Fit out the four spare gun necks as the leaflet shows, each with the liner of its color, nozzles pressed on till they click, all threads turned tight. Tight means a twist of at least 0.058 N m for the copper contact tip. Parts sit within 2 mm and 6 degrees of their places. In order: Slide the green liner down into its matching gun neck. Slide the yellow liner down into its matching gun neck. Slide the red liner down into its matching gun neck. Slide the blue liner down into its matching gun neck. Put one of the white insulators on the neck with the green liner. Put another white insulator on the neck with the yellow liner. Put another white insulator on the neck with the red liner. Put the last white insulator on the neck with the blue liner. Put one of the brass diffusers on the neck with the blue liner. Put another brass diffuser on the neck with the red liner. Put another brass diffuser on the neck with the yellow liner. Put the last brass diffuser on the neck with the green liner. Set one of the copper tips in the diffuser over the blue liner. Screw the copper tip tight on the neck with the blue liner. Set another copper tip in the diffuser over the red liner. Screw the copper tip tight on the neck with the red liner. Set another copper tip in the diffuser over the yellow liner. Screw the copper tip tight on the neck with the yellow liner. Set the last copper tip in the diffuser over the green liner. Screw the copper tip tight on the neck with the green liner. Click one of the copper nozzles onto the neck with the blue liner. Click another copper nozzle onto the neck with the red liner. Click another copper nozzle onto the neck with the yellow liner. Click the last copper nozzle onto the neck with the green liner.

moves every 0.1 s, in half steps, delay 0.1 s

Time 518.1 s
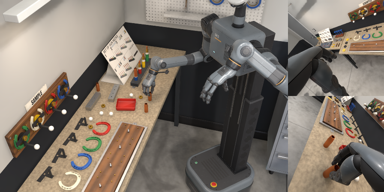C539 R502852688501600500433500425015t517530623i525562625m506561624r487540562e603802729 L574726525500600500590500544096t517513622i529394623m506393625r482393621e666734535

R494444527500520500500r500500497
R488436549500524500500t501514496i499491497m500491496
R484436569500526500500t502516495i499490497m500490496r500501498
R480442585500526500500t502519494i499489496m500490495
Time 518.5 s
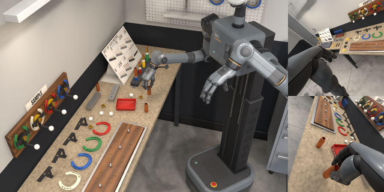C539 R501840694500600500424500435014t516530623i525561625m506560625r487540559e604801729 L574726525500600500590500544096t517513622i529394623m506393625r482393621e666734535

R478448593500526500500t502520494m500489495r500501499
R475452596500526500500r500501499e489496515
R475454596500526500500r500501499
R476456597501526501500
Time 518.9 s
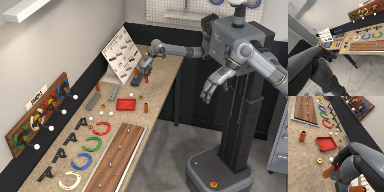C539 R496829714500600499413500451014t516530623i525561624m506560625r487542557e603800733 L574726525500600500590500544096t517513622i529394623m506393625r482393621e666734535

R476456597501526501500
R476456597500526500500
R476456597500528500500
R476458597501528501500
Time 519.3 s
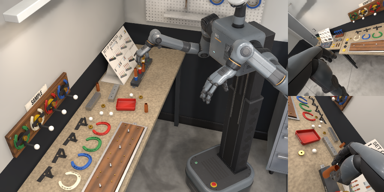C539 R491819735500600499405499470014t516530623i525561624m506560625r486542557e598798738 L574726525500600500590500544096t517513622i529394623m506393625r482393621e666734535

R478460590501526501500
R481466580501526501500
R486482566501526501500
R488498549500524500500
